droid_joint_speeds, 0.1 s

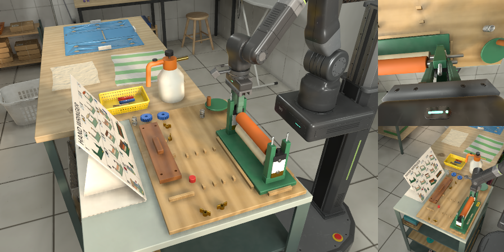R joints -14 26 109 0 45 13, 427 27 143, 0 0 -100, 3 -100 0, 31. Torso joints 529. Base. Camera 873 911 741, -24 -79 -57, -95 30 -2

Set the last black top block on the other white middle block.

[0.01, 0.00, 0.00, 0.00, 0.00, -0.01, 0.63, 0.000, 0.000, 0.000, 0.00]
